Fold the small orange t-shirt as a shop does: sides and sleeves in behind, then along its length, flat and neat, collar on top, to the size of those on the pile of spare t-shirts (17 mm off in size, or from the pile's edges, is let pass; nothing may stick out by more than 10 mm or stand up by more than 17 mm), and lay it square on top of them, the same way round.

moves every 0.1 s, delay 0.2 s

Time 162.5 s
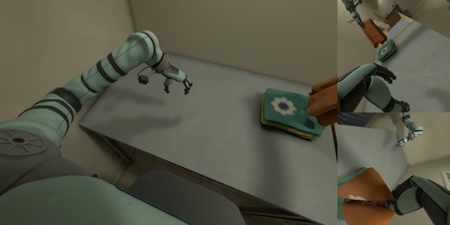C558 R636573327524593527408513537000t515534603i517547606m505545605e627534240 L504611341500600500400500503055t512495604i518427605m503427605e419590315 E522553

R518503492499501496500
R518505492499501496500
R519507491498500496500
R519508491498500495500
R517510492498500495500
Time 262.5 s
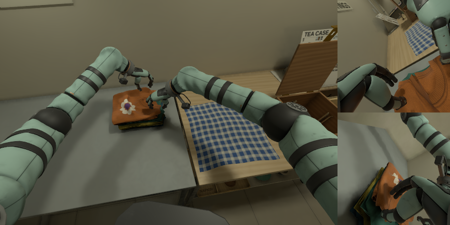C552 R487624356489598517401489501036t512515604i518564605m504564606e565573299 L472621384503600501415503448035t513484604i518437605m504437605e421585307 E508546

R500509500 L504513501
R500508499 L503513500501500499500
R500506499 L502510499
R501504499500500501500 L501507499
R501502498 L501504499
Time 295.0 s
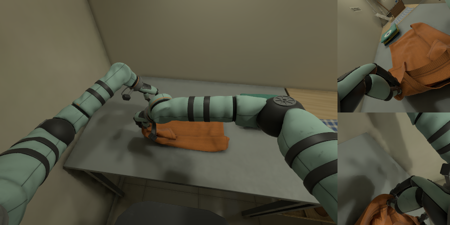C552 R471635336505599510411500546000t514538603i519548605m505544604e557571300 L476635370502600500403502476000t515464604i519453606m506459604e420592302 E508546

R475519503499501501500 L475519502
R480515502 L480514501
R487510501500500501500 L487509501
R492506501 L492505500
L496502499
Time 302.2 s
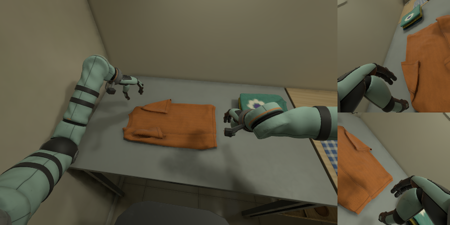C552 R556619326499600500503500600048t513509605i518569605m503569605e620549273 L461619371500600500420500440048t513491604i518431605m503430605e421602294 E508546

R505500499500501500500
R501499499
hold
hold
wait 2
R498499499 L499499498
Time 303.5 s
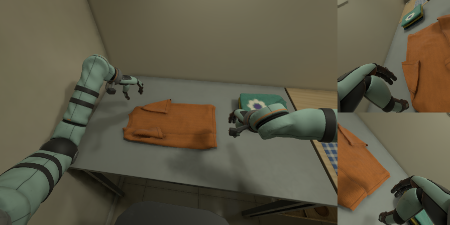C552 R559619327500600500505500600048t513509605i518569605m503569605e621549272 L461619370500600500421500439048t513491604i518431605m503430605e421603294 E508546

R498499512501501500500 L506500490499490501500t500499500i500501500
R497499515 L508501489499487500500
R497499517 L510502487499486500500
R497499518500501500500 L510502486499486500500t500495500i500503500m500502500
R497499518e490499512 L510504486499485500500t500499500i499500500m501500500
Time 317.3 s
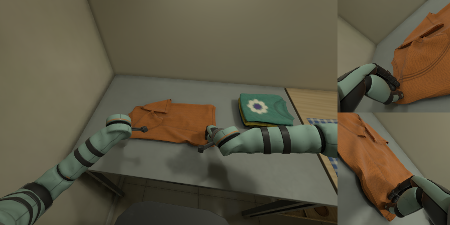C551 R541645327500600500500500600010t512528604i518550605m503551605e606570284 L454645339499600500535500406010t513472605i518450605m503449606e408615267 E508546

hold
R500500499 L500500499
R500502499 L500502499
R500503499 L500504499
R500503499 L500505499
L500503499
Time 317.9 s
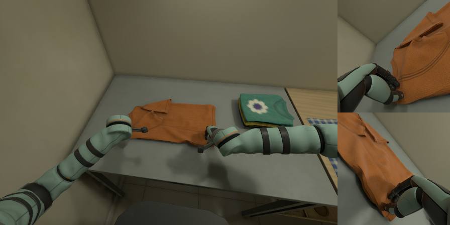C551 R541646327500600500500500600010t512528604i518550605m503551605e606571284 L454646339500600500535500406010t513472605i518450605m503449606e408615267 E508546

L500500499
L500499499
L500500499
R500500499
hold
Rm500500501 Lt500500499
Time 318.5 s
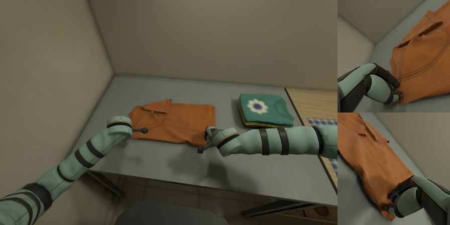C551 R541647327500600500500500600010t512528604i518550605m503551605e606571284 L454647339500600500535500406010t513472605i518449605m503449606e408615267 E508546

Ri500501501 Li501499500
hold
R500500499
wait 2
Lt500501501
R501500498i499501500 L500499498t500499500i499502499m500502499
R502500497 L499499497t501494499i499505499m500503499
R503500495 L499500495t501490497i499508498m500505498
R503499493 L499499493t501492498i500505499
R504499492 L499499492t500497499m500502500
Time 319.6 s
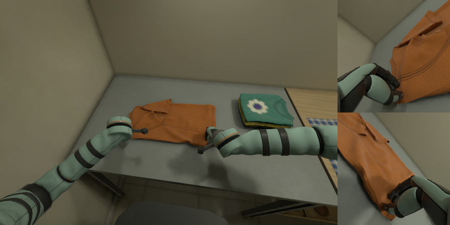C551 R541647327500600500500500600010t512528604i517551606m503551606e606571283 L454647338500600500535500406006t513470604i518452605m503451605e408616266 E508546

R505500491500499501500i501501499 L499499492t500501500i500499500
R504500492 L498500492t499503501
R503499493i501500499 L499500493t499503501
R502500495m501499499 L499500495t499504501i500498501m500499500
R502500497499500500500 L499501497
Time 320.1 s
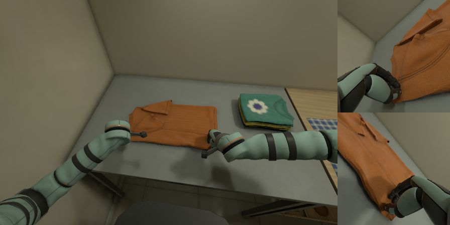C551 R543647323499600501499499600011t513528604i518552605m503551606e609571281 L453648335500600500535500406000t513466603i517454604m503453604e407616263 E508546

Ri500500501 Lt500504501m500499501
R500499498i500502501 L500500498
Rt501506499i499499500m499499500 Li500498501
Rt501511497i499495498m499497499
hold
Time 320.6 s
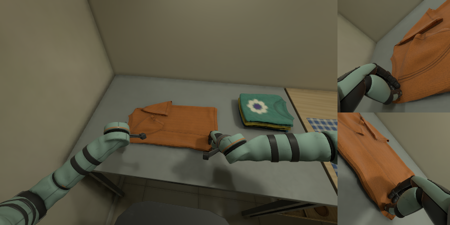C551 R544647322499600500499500600011t513528604i518552605m504550605e610571281 L453647334500600500535500406002t513468603i517453604m503453605e406616262 E508546

R500496500t500505498 L500497499
R500492500t499500500i500499500 L500493499
R500486499t500497501i500501501m500501501 L500487500t500502501i500498500m500499500
R499482499t500493502i500503501m500503501 L500481500501500499500t500503501i500497500m500497500
R499480500501500499500t500491502i501504501m500505501 L501480499t500503501i500496500m500496500
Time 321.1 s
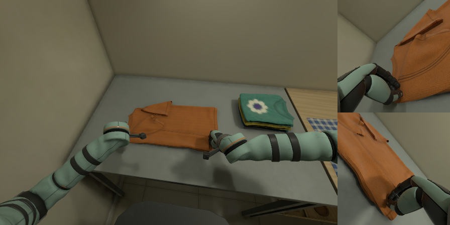C551 R544645322499600500499500600000t513537602i517548604m503547604e610569280 L453646333500600500535500406005t513470604i517452605m503452605e407617262 E508546

R500481501t500492502m500504501 L503480500500501500500
R502483505500501500500t500493501i500504501m500504501 L506482504500503500500t500503500i500497500m500496500
R503485510500502500500 L509485507500505500500t500502500m500498500e503497515
R503486515500502500500t500495500i500504500m500504500 L512487511500506500500t500503500i500497500m500497500
R504487519500502500500t500498500i500501500m500501500e497487506 L515488515500506500500
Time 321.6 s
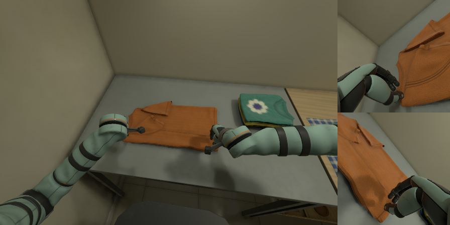C551 R544636324500600500500500600014t513527604i518553605m503553605e611564281 L455636335501600501532500405013t513474605i517448605m503448605e410617266 E508546

R505488522500502500500t500496500i500504500m500504500 L518488517500506500500t500503500i500497500m500497500
R506489525500502500500t500498500i500502500m500502500 L519489519500506500500
R506491526t500496500i500504500m500504500 L519490520500506500500t500503500i500497500m500497500
R506492526500502500500t500498500i500501500m500501500 L518492520501506500500i500498500
R506494525501502500500t500496500i500504500m500504500 L516493520501507500500t500503500i500497500m500497500
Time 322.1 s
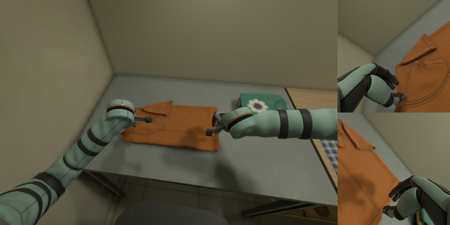C552 R547630336500600500504500600022t513522604i518557605m503557605e609558284 L464630344500600500521500402020t513477605i517444605m503444605e416613278 E508546

R506496523501502500500t500498500i500501500m500501500 L514493519500508499500
R505497522t500495500i500504500m500504500 L513494518500509499500t500503500i500498500m500497500
R504498521501502500500t500498500i500501500m500502500 L512495518501511500500e499485517
R504498521501502500500t500496500i500504500m500504500 L511495518501512500500t500503500i500498500m500498500
R504499521500502500500t500499500i500502500m500502500 L511495518501512499500
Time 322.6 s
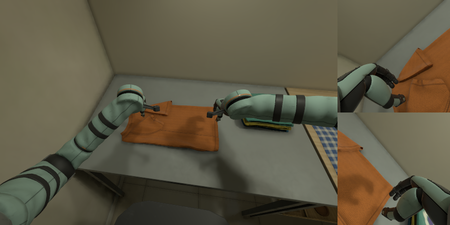C552 R550628350500600500507500600030t513518604i518561605m503561605e606558287 L473628355500600500505500400027t513480605i518441605m503440605e419607288 E508546

R504500521500502500500t500496500i500504500m500504500 L510495518501512499500t500502500i500498500m500498500
R504500522501502500500t500498500i500501500m500501500e487501509 L510496519500513499500t500502500i500498500
R504501521501502500500t500496500i500504500m500504500 L510496519500512500500t500502500i500498500m500498500
R504501520t500498500i500502500m500501500 L509496517501511500500i500498500
R504501517501501500500t500497500i500504500m500503500 L507497514501510499500t500502500m500499500
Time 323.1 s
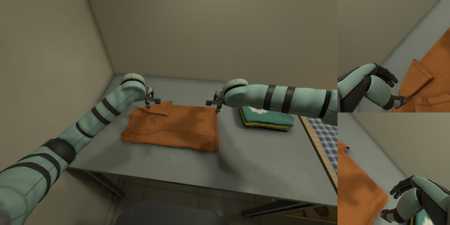C552 R552629362500600500511500599038t512514604i518564605m503565606e600559291 L479626366500600500482500402033t512483605i518438605m503438605e421600296 E508546

R502501513i500501500m500501500 L506498512500508499500i500499500m500499500
R501501508501501499500t500498500i500502500m500502500 L504498508500505500500
R501500505 L502498505501503500500
R501499502500501500500 L501498502501502500500
L500498499500501500500
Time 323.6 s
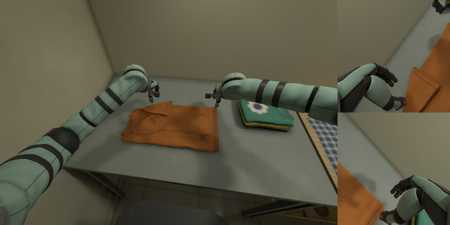C552 R554630370500600500513500599044t512511604i518568605m503568606e596560293 L482626374500600500468500405036t512485605i518436605m503436605e423597300 E508546

R500498499
L500499499
hold
Ri500499500
R500500499 L502500498
R500502500t500502500i500498500m500498500 L504502496501499500500
R501505501t501505500i500498500 L506505494502498499500
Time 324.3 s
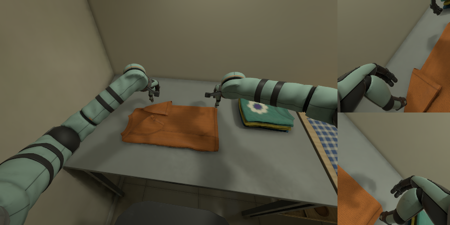C552 R554631371500600500514500599045t512511604i518568605m503568606e595561293 L482626374500600500467500406036t512485605i518436605m503436605e423597300 E508546

R501507502t500502500 L508507493502498499500
R501509502t500505500i500496500m500498500 L510510493502498500500
R501510502499500500500t501514498i500489499m500494499 L510512493502497500500
R500511502t500503500i500496500m500496500 L509514492502497499500
R500511501t501510498i500493499m500495499 L509514493502497499500
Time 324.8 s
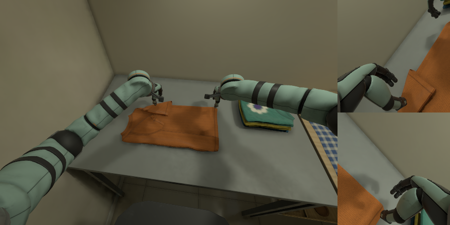C552 R554635372500600499513501599038t513515604i518565605m503566606e593564294 L487631371501600503470503405036t512485605i518436605m503436605e426601297 E508546

R500511500t500495501i500503500m500499500 L507515494502497499500
R500511500 L505516495502498500500
R500511500 L504515496502499500500
R500510499 L503514497
R500509499 L502513497
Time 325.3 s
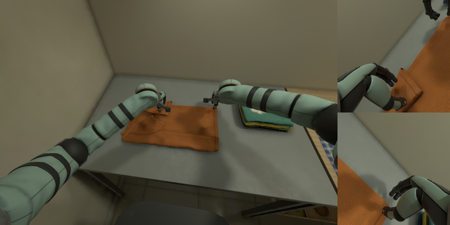C552 R554642373500600499514501599030t513518604i518561605m503561605e590569294 L491640369502600507475507403036t512485605i518436605m503436605e428605293 E508546

R500507499 L501511498
R500504499 L501507498
R500502499 L500504499
L500501499
hold
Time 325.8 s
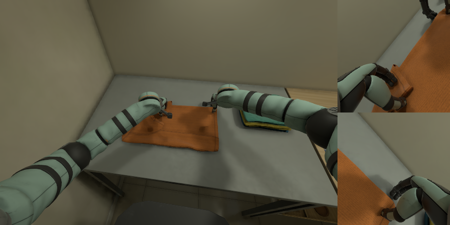C552 R554647374500600499514501599032t513517605i518562605m503561605e588571294 L491646368502600507475507403036t512485605i518436605m503436605e429607292 E508546

hold
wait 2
R499498497
R499498496
R499499495
R499499495
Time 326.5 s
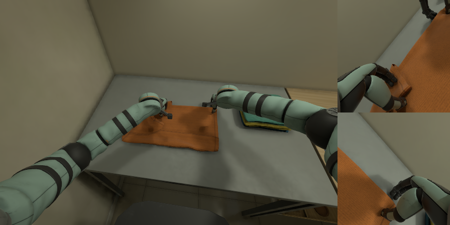C552 R554647373500600499514501599032t513517605i518562605m503561605e589571294 L491647368502600507475507403036t512485605i518436605m503436605e430607292 E508546

R499499497499499501500
R499500498
R499500498500500500500
hold
hold
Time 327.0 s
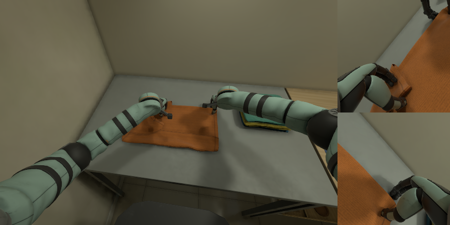C552 R554648372499600498513502599032t513517605i518562605m503561605e589572293 L491647368502600507475507403036t512485605i518436605m503436605e429607292 E508546

R500500499t500502500i500498500m500499500 L500499498t500498500i500502500m500502500
Rt500506499 L499499497t501490498i500505499m500503499
Rt501518496i500490498m500495499 L499498497t502477494i500514497m501508498
R500500499t500505500i500497500m500496500 L499498497t504466487i499522494m501512496
Ri500497501m500496501 L500499497t504468486i499521493m501513496
Rt500503500i500497500m500498500 L500499497i499516494m500511497
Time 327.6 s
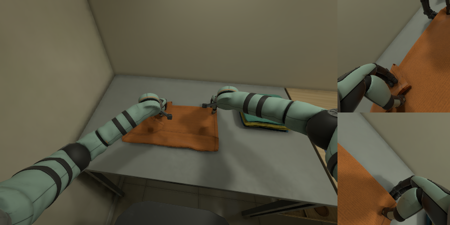C552 R554648372500600498513502599019t513526603i518556604m503559605e589572293 L491647368502600507475508403016t514472602i518445603m504441604e429607292 E508546

Rt502519493i499486496m501493498 L499499497t502484492i500516494m500508498
Rt504532484i499477491m501488495 L499499497t503484492
Rt504530484i499480491m501488495 L500498497t503483491i501518493m500508498
Ri499483492m500491496 L500498497t503481490i500519492m500509498
Rm500492497 L499498497t503480489i499520491m500510497
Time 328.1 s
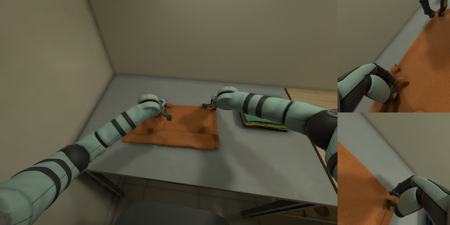C552 R554648372500600498513502599000t514537600i518548603m504550603e589572293 L491647366502600507475507403000t514460599i517450604m504450603e428608291 E508546

Rt503523486i497481491m500492497 L499499496i501521490m500510496
Rt503524486i497480491m500491497 L499499496t504478487i502523489m500510495
L499499497
Rt504525485i499479490m500491496 L499499497
Rt504526484i498478489m500490496 L499499497t503477486m502510496
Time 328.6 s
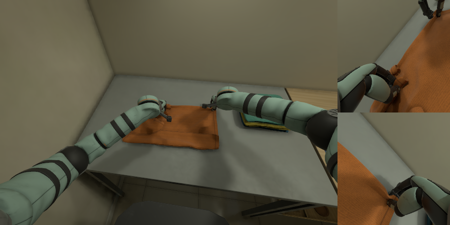C552 R554648372500600498513502599000t514538601i518549604m504548603e589572293 L491647365502600507475508404000t514460600i517449604m503452604e428609290 E508546

Li500524489
Rm501490496
Rt504527484 Lm500510495
Ri498477489 Lt503476485i500525488
Rm501490495 Lt503475485m500510495
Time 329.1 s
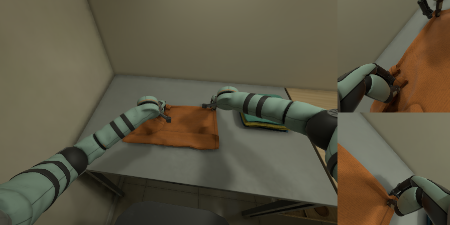C552 R554648372500600498513502599000t514538601i518549604m503547604e589572293 L490647364502600507475508403000t515461600i517450605m504453604e427609290 E508546

Lm501510495
Rt504527483
Ri497476488m500489495 Lm501511494
Lt503475484i500526487
R500498498t504528483 L499497498500501500500
R500496498501500500500m501489494e500496501 L499496497500502500500t503474484
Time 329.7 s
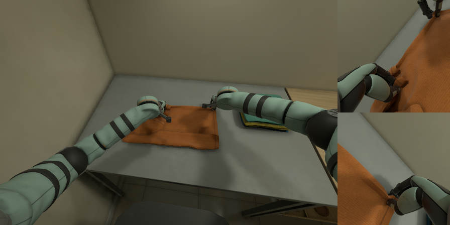C552 R554648372500600498513502599000t514538602i519549605m503547604e589572293 L490647365502600507475508404000t515460601i517450605m503454604e427609290 E508546

R499493497502500500500i497476487 L498495496501503500500
R499491496503500499500t504528482i497475487 L497493495501504500500
R500489495503500499500 L497490494501505499500
R500489495503500500500 L496490494501505499500i499527486
R500490496502500500500m502494497 L496492495501504500500t503474483e490496502
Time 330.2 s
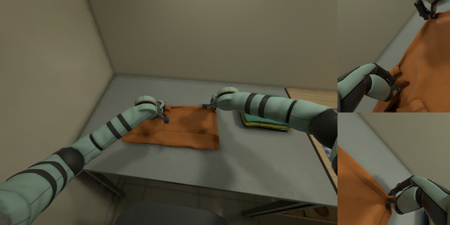C552 R554645371500600502513498599000t514539602i519549605m502542602e592570293 L489644362503600508469509405000t515460601i517449606m503456603e424608289 E508546

R500492496502500500500t504528482 L498493495501503500500
R500494497 L498494497501503500500m501506497
R500496498m501493496 L499496498
Ri497474486
hold
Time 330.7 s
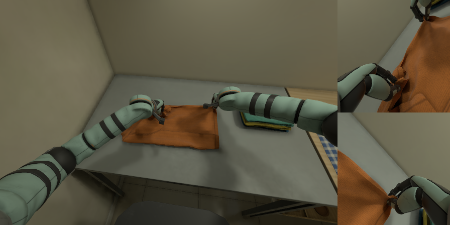C552 R554642370500600505513495599000t514539602i519550606m503542603e595568292 L488641361503599510463511408000t516460601i518449606m504460602e420607289 E508546

R500498499t504528482
L500498499
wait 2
Ri497473486 Le505504497
Le514514489
Le521520483
L500499499500500500500e525520482
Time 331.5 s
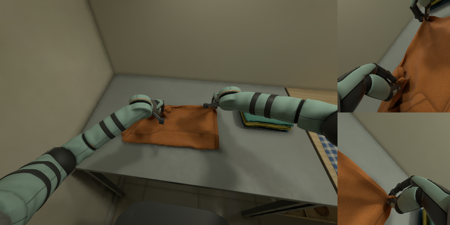C552 R554642370500600505513495599000t514540602i519550606m502541602e595568292 L488641361504599510463510408000t516460601i519449606m504460602e422610286 E508546

Le523515485
hold
hold
hold
R499497497502500499500 L498498497
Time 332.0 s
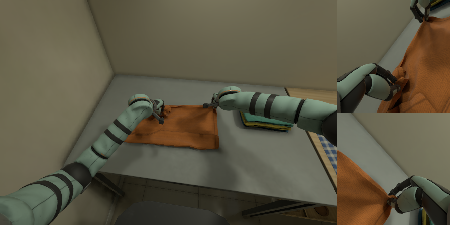C552 R554642370500600505513495599000t514540602i519550606m502541602e594568292 L488641361504599509463510408000t516460601i519449606m504460602e430616280 E508546

R499495495503500499500 L497497495501501500500
R500493493503500499500 L495496493502502500500
R500492492504501499500 L494495491502503501500
R499492491506501499500 L492496490502504501500
R499494490507500499500 L490497489502504501500
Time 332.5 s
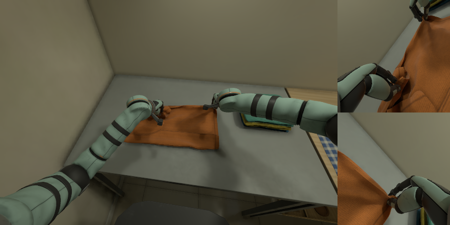C552 R554640368502600509513491599000t514540602i519550606m502541602e597568290 L486641359504599511461512409000t516460601i519449606m504460602e427617278 E508546

R499496489507500499500 L490497488502504501500
R499498489507500499500 L491498488503504501500
R499500490507500499500e504506495 L491499487503504501500
R499501490507500499500 L490500487503504501500
R499502489507500499500 L490500488503504501500
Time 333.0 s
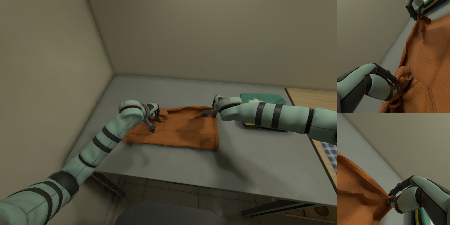C552 R553638363504597522513478597000t514540602i519550606m502541602e602571287 L482640353503599516454515413000t516460601i519449606m504460602e420618273 E508546

R498502490507500499500 L491501488502504501500
R499504490507500499500 L491501488502504500500
R499505490507500499500 L492502488503504500500
R499506491507500499500 L492504488503503500500
R499507491507499499500 L493504489502503500500
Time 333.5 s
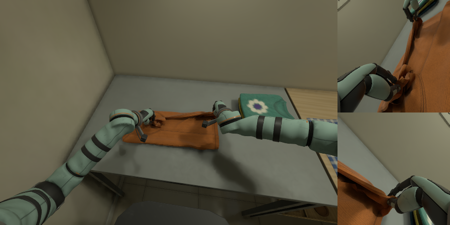C552 R553640359505594535513465593000t514540602i519550606m502541602e604577283 L476641347503598521447519417000t517459601i519449606m504460602e412618266 E508546

R500507492506500499500 L494504492501502500500
R499506494504500499500 L496505493501502500500
R500505496503500500500 L497503495
R500503497502500500500 L498501497501501499500
R500501498 L499500498
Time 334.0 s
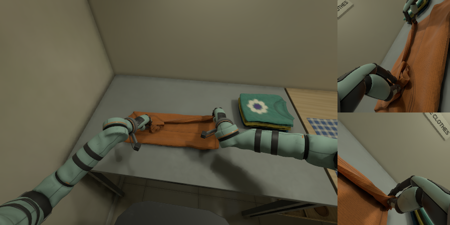C551 R552644356507590544512455589000t514540602i519550606m502541602e604583280 L474644343504597524443522420000t517459601i519449606m504460602e408617261 E508546

L500499499500500500500
L500499499
hold
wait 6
R500498498499500500500e500496503 L500498499499499501500
R500498497497500501500t502521488i498478490m502496498 L499497499498499501500t500481489i498523490m500502499
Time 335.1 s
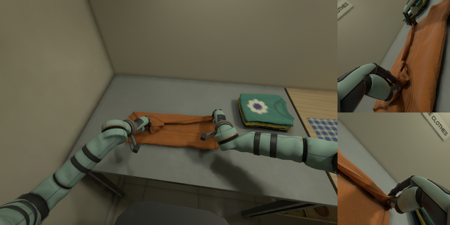C551 R553645355507589545512454588000t514540602i519550606m502541602e604584279 L473645342505597524443523421000t517459601i519449606m504460602e407617261 E508546

R500498497496500501500t500505498i498489496m502502501 L499497499498499501500t498497499i499511496m500496502
R500497497496500501500t499492502i499497499m501506502 L500498499497498501500t496509503i499503499m500491503
R500497497496500500500t499487502i500501499m501510502 L500498498497498501500t496515503i500499499m500487503
R500498497496500500500t498488502i500499499m501508502 L499498498497498501500t496513503i500501499m500491503
R500498497496500501500t499488502i500504500m501508502 L499498498497498501500t498514501i500495499m500489501
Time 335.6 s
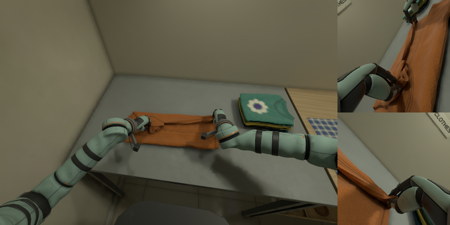C552 R552645354505592540513460591000t514537603i517550606m503545604e605581280 L473644342502598520445518418000t515463603i518450606m504455604e409617262 E508546

R500498497495500501500t500495501m500503501 L499498498497498502500t499504500i500497500m500496500
R500498498493500501500t500497500i500504500m500503500 L500498498496498502500t500504500i500495500m500496500
R500497498492500501500 L500498498495497502500
R500497498491500501500t500498499i500503500m500503499 L499498498494497503500t501502500i500497500m500498500
R499497497490500502500t500498500e498487507 L499498497494497503500t500502500i500497500m500498500
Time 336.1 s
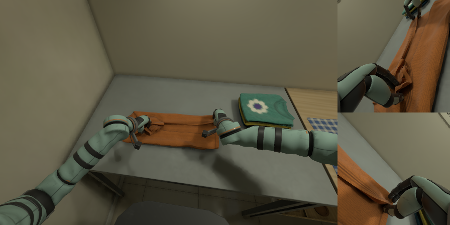C552 R552645353504595530513470594016t513525605i517553605m504554606e605577282 L472644341499599513448511415019t512476604i518446605m504444605e411618264 E508546

R499497498490500502500t500497500i500503500m500503500 L500499497493497503500t500503500m500498500
R500498498490500501500t500497500i500503500m500503500 L500499497493497502500i500497500m500498500
R500498497490500501500t500497500i500503500 L499498496494496502500t500503500m500498500
R500497497491500501500t500497500i500503500m500502500 L498498496494496503500i500498500m500498500
R500497496491500501500m500502500 L499499496494497503500t500502500m500498500
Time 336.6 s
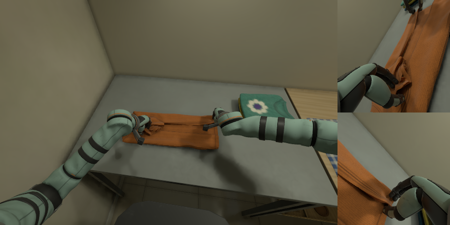C551 R552645351502599512514488598023t513521604i517557605m504558605e604572285 L472644340494600501453498412025t512480604i518441605m504441605e414618268 E508546

R499498495492500501500 L499499495494497502500
R499498494493500501500 L498498494495496501500
R499499493494500501500i500501500 L497498492496496500500i500499500
R499499491495500501500 L497499491497496500500
R498499490495500501500 L497500490496496500500
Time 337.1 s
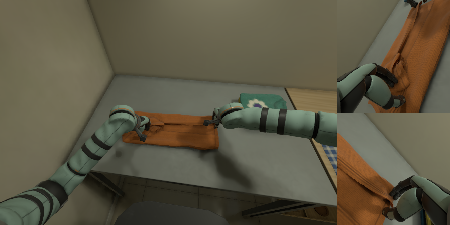C552 R552644348500600497514503599028t512519604i517559605m504560605e604568286 L471644337491599490460487410029t512482604i518440605m504439605e416618269 E508546

R498499490494500501500e499494503 L498499490496496500500
R498499490494500501500t500499500m500501500 L498499490496496500500t500501500
R499499491495500500500 L497500491496496500500
R499499491495500500500 L497499492496497501500
R499499492496500501500 L499498494497496500500
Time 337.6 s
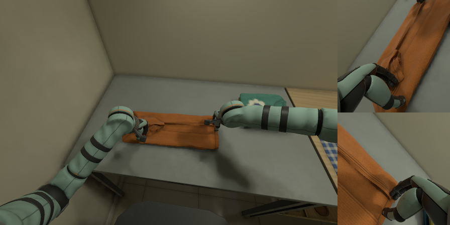C552 R551644343498599486514514598029t512519604i518560605m504560605e604566287 L470644331492598482467480408030t512482604i518439605m504439605e417620266 E508546

R500498493497500501500 L500498496499496500500
R500496494500500500500 L500496496501496500500
R500493494503500499500i500501500 L500494496503495499500
R501490494504500499500 L501491497504494499500
R501488494504500500500 L501488497504495499500
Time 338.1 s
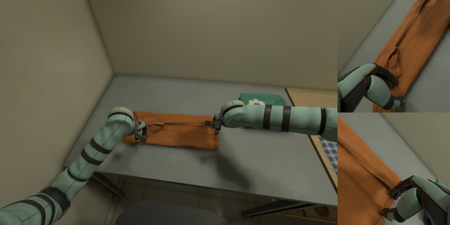C552 R551644340497598483514518597030t512518604i518560605m504561605e606565286 L469643329494598479474478406031t512482604i518439605m504439605e418621264 E508546

R501486495504500500500 L502487497504495499500
R501485495504500499500t500499500m500501500 L503486497505495499500
R501484496504500499500 L503484497504495499500
R501484496504500499500 L503484497504495500500
R501490497 L502490498502497500500
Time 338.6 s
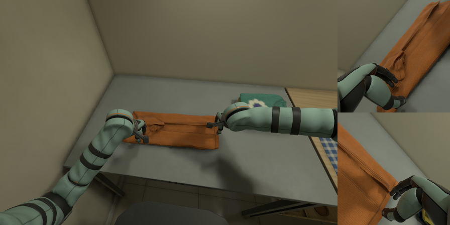C552 R551637338499600491514510599031t512518604i518561605m504561605e609562283 L470637328498599487483487402031t512482604i518439605m504439605e421622263 E508546

R500496499
hold
hold
L500498501501501500500
L500498503502503500500
